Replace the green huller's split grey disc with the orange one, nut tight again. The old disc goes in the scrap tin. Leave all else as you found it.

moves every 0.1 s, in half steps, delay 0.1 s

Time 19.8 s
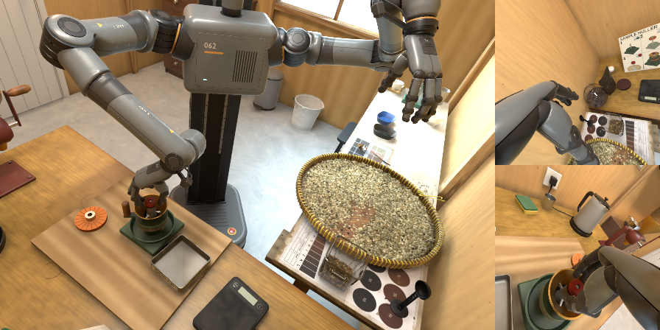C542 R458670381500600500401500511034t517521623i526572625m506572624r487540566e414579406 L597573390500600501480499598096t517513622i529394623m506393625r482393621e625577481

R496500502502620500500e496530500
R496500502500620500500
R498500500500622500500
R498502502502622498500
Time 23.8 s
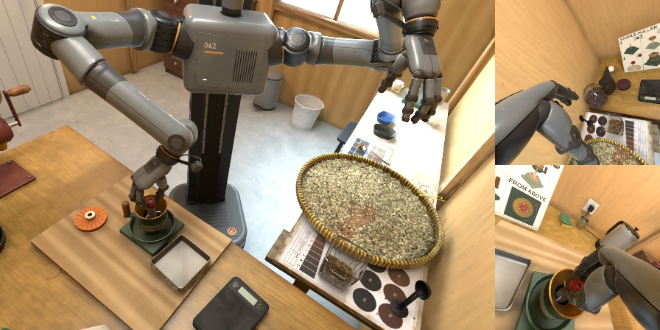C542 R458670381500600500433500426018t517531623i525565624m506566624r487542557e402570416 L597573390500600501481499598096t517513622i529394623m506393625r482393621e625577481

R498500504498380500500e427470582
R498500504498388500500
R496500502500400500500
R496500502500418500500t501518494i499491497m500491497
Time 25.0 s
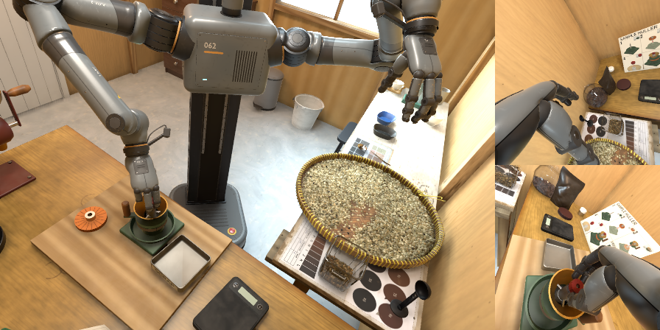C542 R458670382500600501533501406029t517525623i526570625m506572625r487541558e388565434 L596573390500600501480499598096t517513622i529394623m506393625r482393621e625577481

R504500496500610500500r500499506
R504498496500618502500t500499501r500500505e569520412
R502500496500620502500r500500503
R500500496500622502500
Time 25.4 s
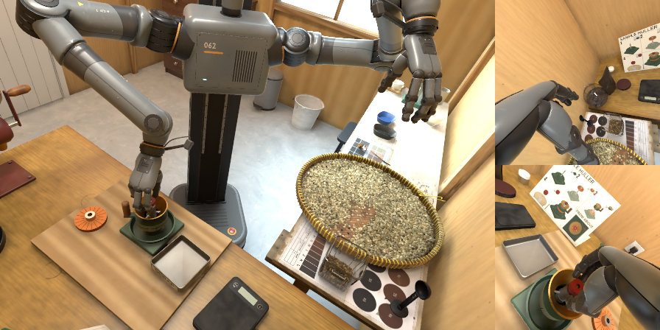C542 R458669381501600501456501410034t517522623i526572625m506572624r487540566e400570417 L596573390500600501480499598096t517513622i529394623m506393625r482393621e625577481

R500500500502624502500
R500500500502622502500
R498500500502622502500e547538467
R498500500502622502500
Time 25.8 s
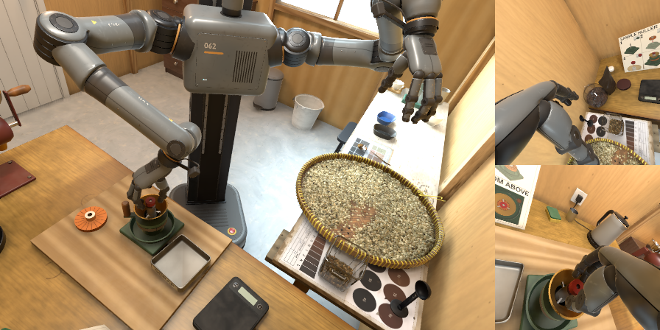C542 R458669381500600500402500479034t517522624i526572625m506572624r487540566e412579408 L596573390500600501480499598096t517513622i529394623m506393625r482393621e625577481

R498500500502622500500
R498502502500622500500
R496502502500620500500
R496500502502620498500
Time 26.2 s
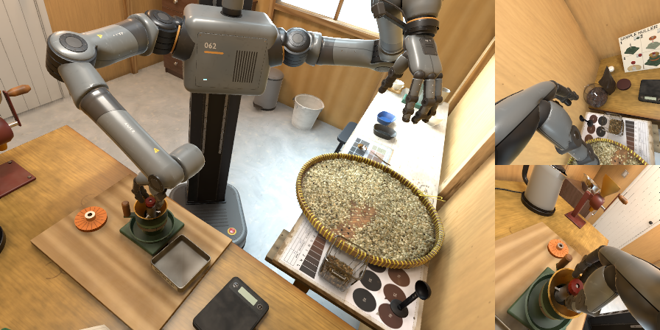C542 R458669381500600500423500564034t517522624i526572625m506572624r487540566e413587407 L597573390500600501480499598096t517513622i529394623m506393625r482393621e625577481

R496500500502622498500e465518521
R496500502500622498500
R498500502500620498500
R498500502500620498500
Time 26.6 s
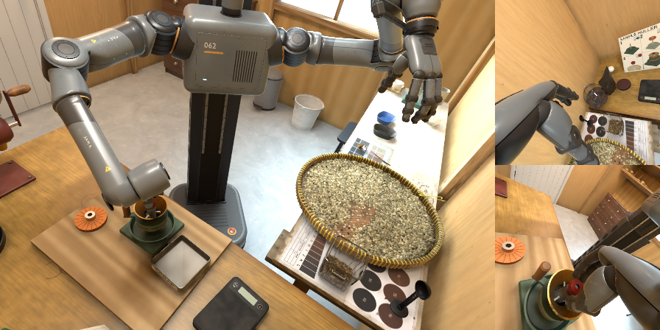C542 R457670381500600500502500600034t517522624i526572625m506572624r487540566e403590413 L596573390500600501480499598096t517513622i529394623m506393625r482393621e625577481

R498500500500622498500
R498500502500622498500
R500498502500622498500
R500498502500622498500t500503500i500498500m500498500
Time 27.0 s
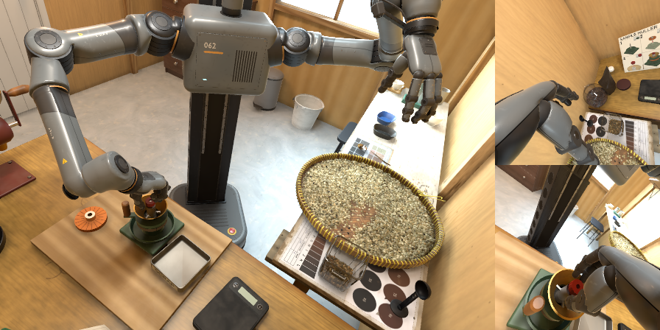C542 R457670382499600500579501561034t517522624i526572625m506572624r487540566e389587427 L596573390500600501481499598096t517513622i529394623m506393625r482393621e625577481

R500498502498620498500t500506500i499492500m500492500
R498498502498616498500t500506500i500495500m500490500
R500498502498576496500t500505500i499495500m500495500
R500498500498530498500t500505500i500499500m500500499
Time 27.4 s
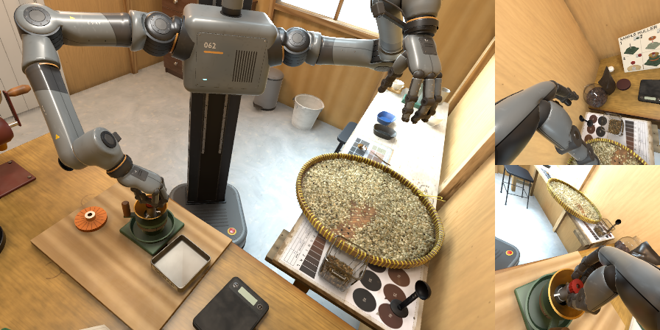C542 R457670382499600501598501481023t517527624i525567625m506567625r487540566e381580440 L596573390500600501481499598096t517513622i529394623m506393625r482393621e625577481

Rt501510497i500495498m500494497
Rt502519494i499490497m500489496r500500497
R500500500498494500500t503522492i499488497m500487496
R498500500498454500500t503524491i499487496m500487495r500500497
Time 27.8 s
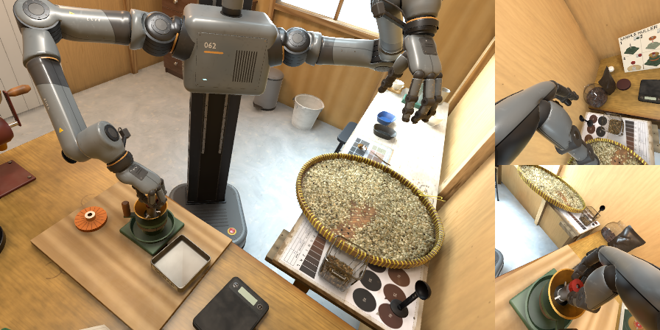C542 R457670382500600500597500476019t517530623i525565624m506566624r487540565e381580440 L596573390500600501480499598096t517513622i529394623m506393625r482393621e625577481

R498500498500408500500i499488496r500500497
R500500498500386500500t502521492r500500497
R500500496500380500500t502524491i499487496m500486495r500500497
R500500498500378502500t502528489i499486495m500485494r500500497e562530422
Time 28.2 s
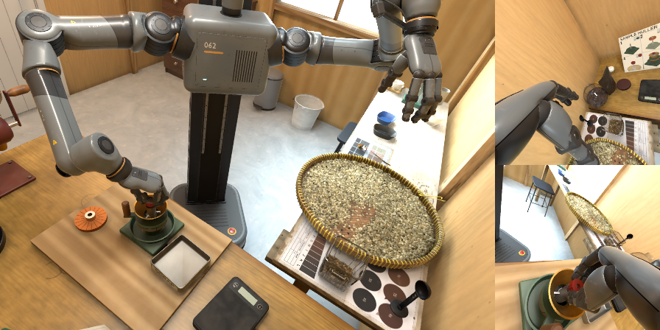C542 R457670382501600500591499540019t517530623i525565624m506566624r487540561e388588428 L596573390500600501480499598096t517513622i529394623m506393625r482393621e625577481

R500500498498378502500t503529488i499485495
R502500498498380502500r500501498
R502500498498380504500
R504500500498378504500
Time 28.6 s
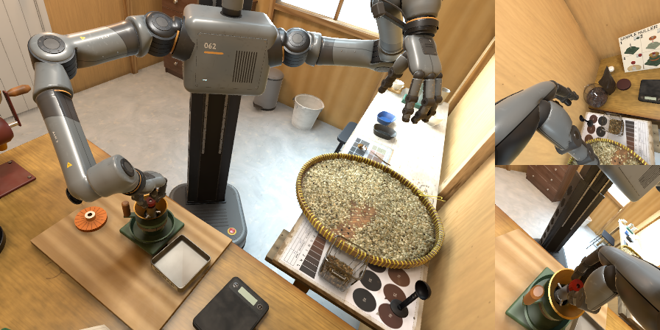C542 R457669381502600500526500597018t517530623i525564624m506565624r487541558e402592414 L596573390500600501480499598096t517513622i529394623m506393625r482393621e625577481

R504500500498378504500t503529488r500501499e557484460
R504500500498378502500
R504500500498378502500
R504500500498378502500
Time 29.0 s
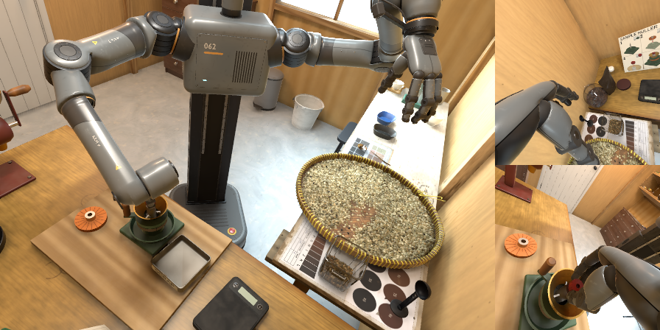C542 R457669381501600501441500581018t517530623i525565624m506565624r487542557e412588407 L596573390500600501480499598096t517513622i529394623m506393625r482393621e625577480

R504500500498378502500e512462494
R504500502498378500500
R504500502496378500500
R502500502496378500500t502528489r500501499
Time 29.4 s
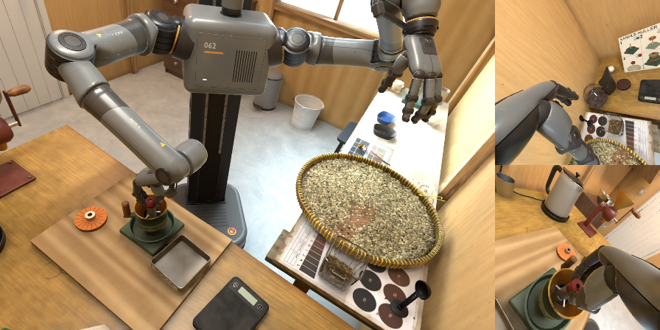C542 R458669381500600501400500504018t517530623i525565624m506565624r487542557e412580408 L596573390500600501480499598096t517513622i529394623m506393625r482393621e625577481

R502500502498378500500
R502500502500380498500
R500500504500380498500e436458560
R500500504498380500500
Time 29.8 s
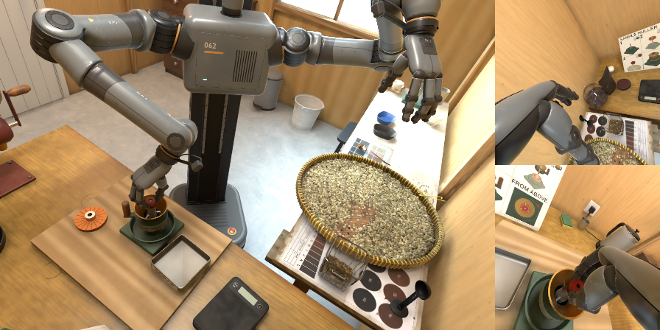C542 R458669381500600501434500425018t517530623i525565624m506565624r486543556e400572417 L596573391500600501481499598096t517513622i529394623m506393625r482393621e625577481

R500500504498380500500
R498498504500390500500t502527490i499486496m500487495
R498500504500400498500e454480571
R498500502500420498500t501516495i499491498m500492497
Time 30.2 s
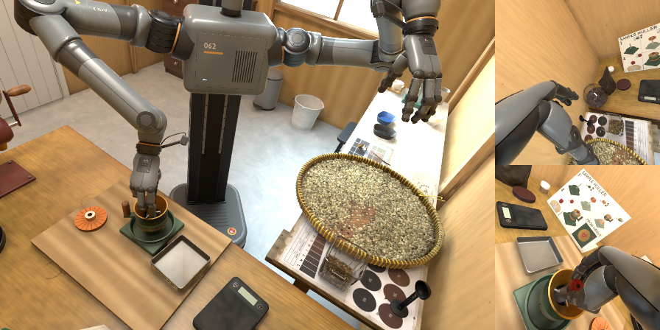C542 R458669382499600500513500401018t517530623i525565624m506565625r486543556e388567433 L596573390500600501481499598096t517513622i529394623m506393625r482393621e625577481

R498498502500456498500t500503499i500498499m500498499
Rt500499500i500501500m500501500
R500500500502498500500t500499500
Rt500498500i500501500m500501500
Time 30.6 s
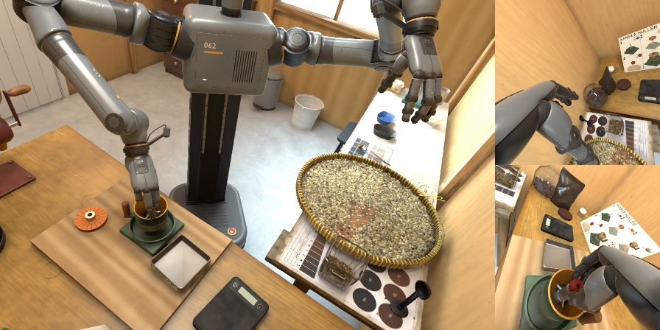C542 R458669382500600500540500408022t516528623i525567625m506567625r486543556e386566436 L596573390500600501480499598096t517513622i529394623m506393625r482393621e625577481

R500500502500498500500t500498500i500502500m500502500
R500500502500514500500t500493500i501507500m500506500r500499503
R502502500502554500500t500494500m500506499r500498506
R502500496502588500500i500504500m500504499r500498508
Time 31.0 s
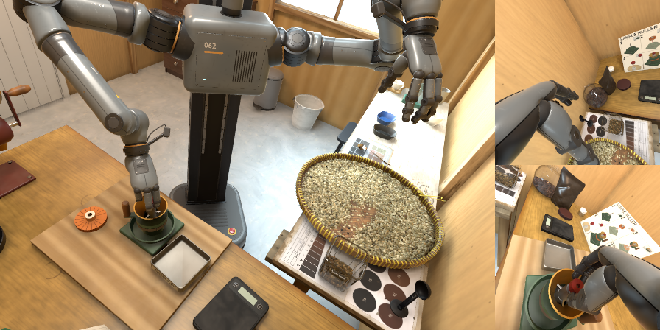C542 R457669382500600500533501405031t516524623i526571625m506571625r487542558e387567434 L596573390500600501480499598096t517513622i529394623m506393625r482393621e625577481

R504500494500608500500i500499500m500500499r500499506
R504500494498616502500t501500500m500499500r500499504e567520410
R502500496500620502500i500499500r500500503
R500498496500622502500
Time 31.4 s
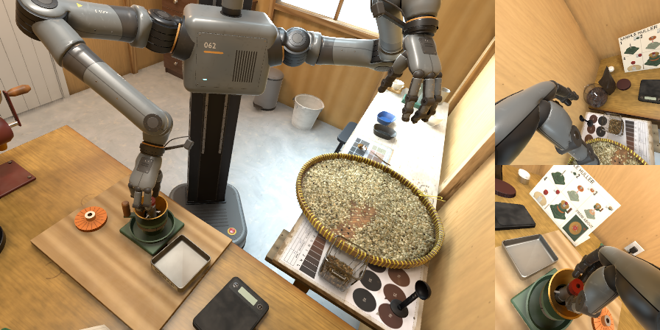C542 R458669381501600500456501410034t517521623i526572625m506573624r487540565e399571418 L596573390500600501480499598096t517513622i529394623m506393625r482393621e625577481

R500500498502624502500r500500501
R500500500502622502500e563538452
R498500500502622502500
R498500500502622502500
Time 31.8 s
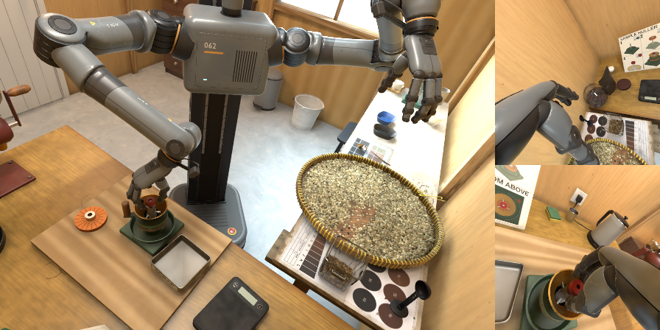C542 R458669381500600500402500479034t517521623i526572625m506573624r487540567e411580408 L596573390500600501480499598096t517513622i529394623m506393625r482393621e625577481

R498502502502622500500
R498502502500622500500
R498500502500622500500
R496500500502622498500
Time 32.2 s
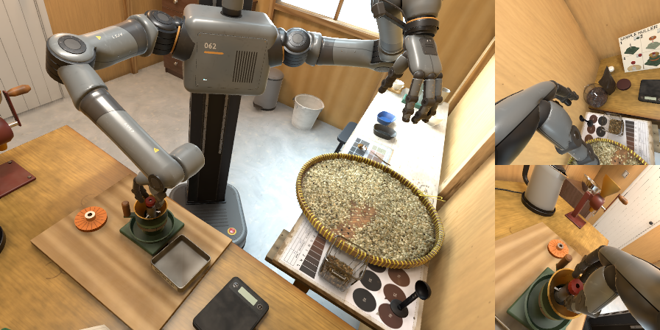C542 R458669381500600500423500564034t517521623i526572625m506573624r487540567e412588407 L596573390500600501480499598096t517513622i529394623m506393625r482393621e625577481

R496500500502622498500
R496500502500620498500e455512529
R498500502500620498500 Le500502498
R498500502500622498500
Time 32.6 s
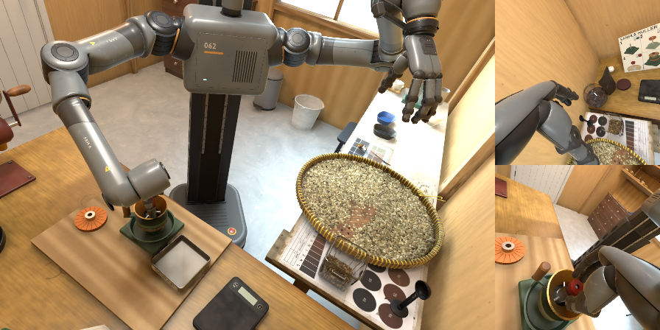C542 R457669381500600500501500600034t517521623i526572625m506573624r487540567e403591413 L596573390500600501480499598096t517513622i529394623m506393625r482393621e625577481

R498500502500622498500
R500498500500622498500
R500498502500622498500
R500498502500622498500t500501500i500497500m500498500
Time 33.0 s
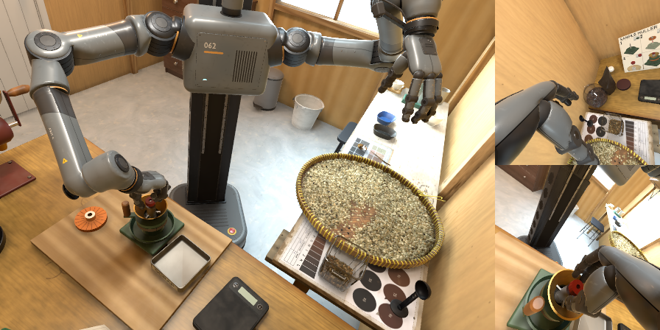C542 R457670382499600500579501561034t517521623i526572625m506573624r487540567e389589427 L596573390500600501481499598096t517513622i529394623m506393625r482393621e625577480

R500498502498622498500t500507500i499495500m500493500
R498498500498616498500t500510500i499494500m500490500
R498498500498576496500t500504500i499494500m500496500
R500498500498530496500t500503500i500497500m500501500
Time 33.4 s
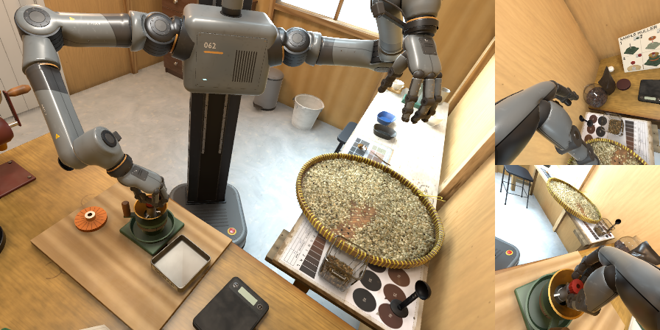C542 R457669382499600501598501481023t517528623i525567625m506567625r487540567e381581440 L596573391500600501481499598096t517513622i529394623m506393625r482393621e625577480

R500500500t501508498i500495499m500494498r500500499
Rt502518494i499491497m500489496r500500497
R500500500500494500500t502521493i499489496m500488495
R498500498500456502500t502521493i499488496m500487495r500500497
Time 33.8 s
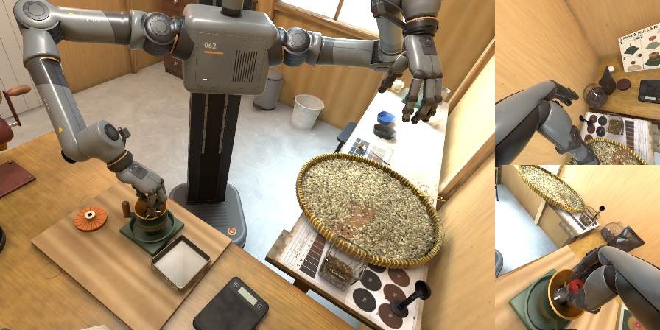C542 R457669382500600500597500476019t517530623i525565625m506566625r487540565e381581441 L596573390500600501480499598096t517513622i529394623m506393625r482393621e625577480

R498500498498410502500r500500497
R498500496498384500500t502522492r500500497
R498500496500378500500t502525491i499487496m500486495r500500497e552538422
R500500496500378500500t503528489i499485495m500484494r500500497
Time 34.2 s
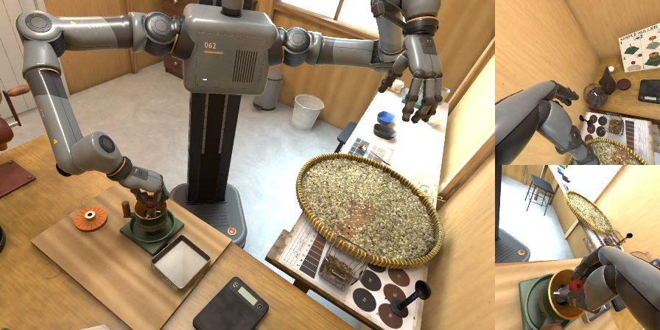C542 R457669382501600499592500540019t518530623i525565624m506566624r487540561e388589428 L596573390500600501480499598096t517513622i529394623m506393625r482393621e625577480

R502500496500378502500t503529488i499484495m500483493
R502500498500378502500r500501498
R502500498498378502500i499485495
R504500498498378502500
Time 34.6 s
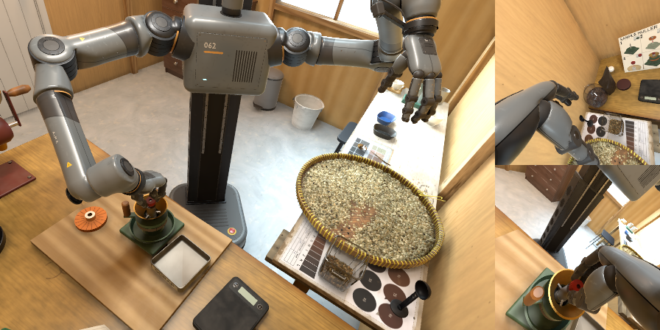C542 R457669381502600500526499597018t518530623i525564624m506565624r487541558e402593415 L596573390500600501480499598096t517513622i529394623m506393625r482393621e625577480

R506500500498378504500t502529488m500484493r500501499
R506500500498378504500e547478469
R506500500498378502500t502528489i499486495m500485494r500501499
R506500502498378502500
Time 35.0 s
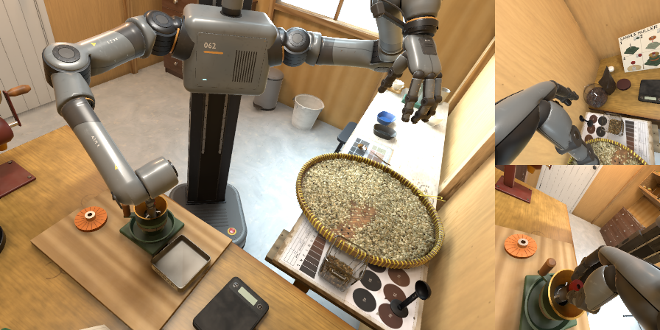C542 R457669381501600500441500581018t518530623i525564624m506565624r487542557e411589408 L596573390500600501481499598096t517513622i529394623m506393625r482393621e625577480

R506500502498376502500t501527490i499487496
R506500502498376500500
R504500504500378500500
R504500504498378500500t501525490m500485494e475454519
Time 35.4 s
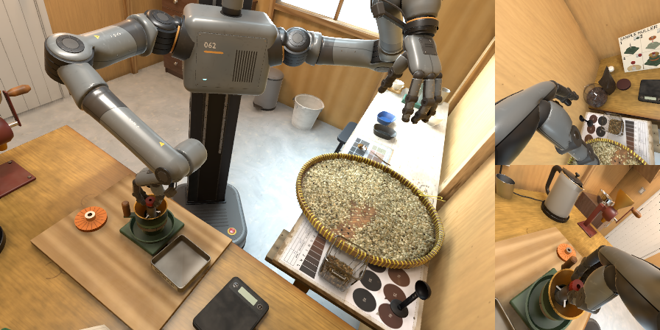C542 R458669380500600500400500505018t517530623i525564625m506566625r486542557e410582408 L596573390500600501480499598096t517513622i529394623m506393625r482393621e625577481

R504500504498378500500t501525491i499488496m500486494
R502500506498378500500t502524491
R500500506498378500500
R498500506500378500500
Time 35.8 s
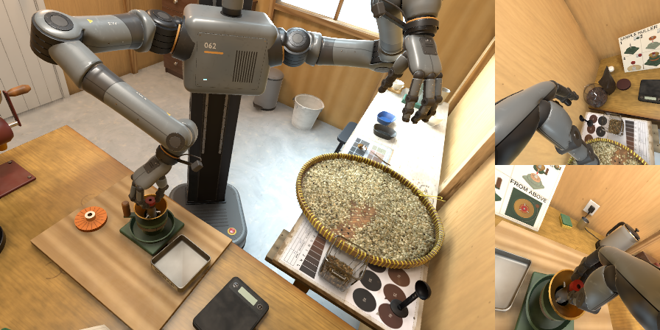C542 R458669381500600500433500425018t517530623i525564624m506566625r486542557e400573417 L597573390500600501480499598096t517513622i529394623m506393625r482393621e625577480

R498500506500378500500
R496500506498388498500t502526490i499488496m500485494
R496500506498398498500e456476573
R496498504500418498500t501516495i499492498m500491497
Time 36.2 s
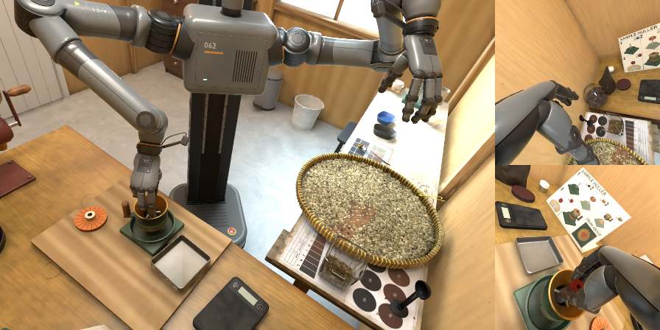C542 R458669382499600500512500401018t517530623i525564625m506566624r486542557e387568434 L596573390500600501480499598096t517513622i529394623m506393625r482393621e625577480

R498498502500454498500t500503500i500498500m500498500
Rt500499500i500501500m500501500
R498500502500496500500t500499500
R498500502500498500500t500498499i500501499m500502499
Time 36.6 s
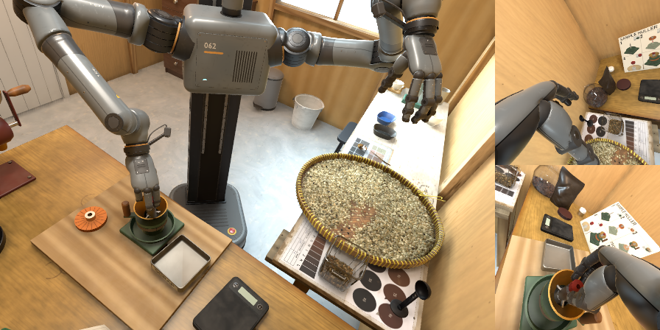C542 R458669382500600500540500408022t517528624i525566625m506567625r486542557e385567437 L596573390500600501480499598096t517513622i529394623m506393625r482393621e625577480

Ri500501499m500502499
R500500500500514500500t500493500i501506500m500506500r500499503
R502500498500552500500t499494501i501506500m500505500r500498506
R504500496500584500500m500502500r500498506
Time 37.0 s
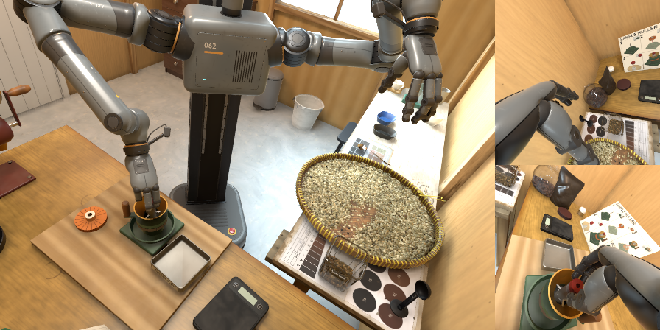C542 R457669382499600500532501405030t517524623i526570625m506572625r487542558e386567435 L596573390500600501481499598096t517513622i529394623m506393625r482393621e625577480

R504500496500604500500i500501500r500499506
R504500496500616500500r500500504e563524412
R502500496500620500500i500499500r500500503
R502500498500620502500
